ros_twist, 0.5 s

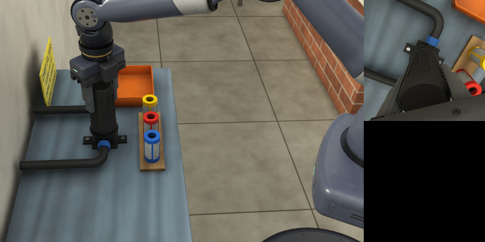R 658 164 945, 0 0 -100, -35 -94 0, 54. Camera 213 832 1569, 27 -71 -65, -92 -39 4

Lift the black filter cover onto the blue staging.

twist: {linear: {x: 0.001, y: 0.000, z: 0.000}, angular: {x: 0.02, y: 0.00, z: -1.01}}
gripper: {position: 0.071}
